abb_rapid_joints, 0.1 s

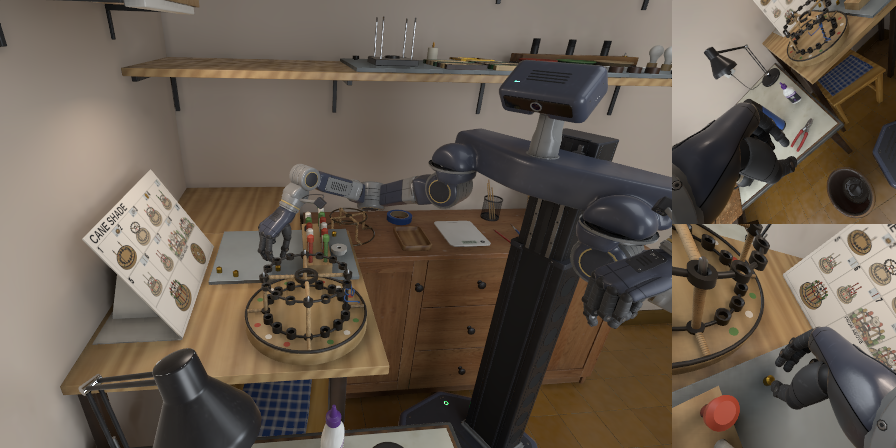R joints 74 69 -65 88 70 -76 -6, 520 -401 60, 0 0 -100, 98 19 0, 19, tips 15 31 124, 23 65 125, 6 65 125, -10 40 65, -21 39 59. L joints 101 83 -30 122 126 -105 0, 248 298 231, 0 -1 -100, -82 57 0, 7, tips 15 -31 125, 15 -62 125, 6 -44 74, -10 -41 66, -21 -39 59. Torso joints 559. Base. Camera 892 497 639, -48 -76 -44, -85 52 3
T_ROB_R: MoveAbsJ [73.7,69.0,-64.6,88.5,70.3,-76.4,-5.7], vmax, fine, tool0;
T_ROB_R: g_MoveTo 19.4;
T_ROB_R: Set_thumb [15.1,30.7,123.9];
T_ROB_R: Set_index [23.1,64.9,125.1];
T_ROB_R: Set_middle [6.4,65.3,124.9];
T_ROB_R: Set_ring [-9.8,40.0,64.9];
T_ROB_R: Set_little [-21.5,39.1,58.6];
T_ROB_L: MoveAbsJ [101.1,83.2,-30.1,121.5,125.7,-105.4,-0.3], vmax, fine, tool0;
T_ROB_L: g_MoveTo 6.9;
T_ROB_L: Set_thumb [15.0,-31.1,124.5];
T_ROB_L: Set_index [15.3,-62.3,125.4];
T_ROB_L: Set_middle [6.5,-43.6,74.4];
T_ROB_L: Set_ring [-10.2,-40.5,65.8];
T_ROB_L: Set_little [-21.5,-38.7,59.2];
Set_torso [559.2];
Set_base [0.0,0.0,0.0];

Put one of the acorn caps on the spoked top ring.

T_ROB_R: MoveAbsJ [74.1,68.3,-64.8,88.8,69.6,-75.7,-5.8], vmax, fine, tool0;
T_ROB_R: g_MoveTo 23.9;
T_ROB_R: Set_thumb [14.6,27.1,124.7];
T_ROB_R: Set_index [23.3,66.3,125.4];
T_ROB_R: Set_middle [6.4,66.6,125.3];
T_ROB_R: Set_ring [-9.8,40.0,65.9];
T_ROB_R: Set_little [-21.1,39.3,58.7];
T_ROB_L: g_MoveTo 6.7;
T_ROB_L: Set_thumb [15.0,-31.6,124.9];
T_ROB_L: Set_index [14.8,-62.6,125.4];
T_ROB_L: Set_middle [6.5,-43.7,74.5];
T_ROB_L: Set_ring [-10.3,-40.8,65.6];
T_ROB_L: Set_little [-21.2,-38.8,59.2];
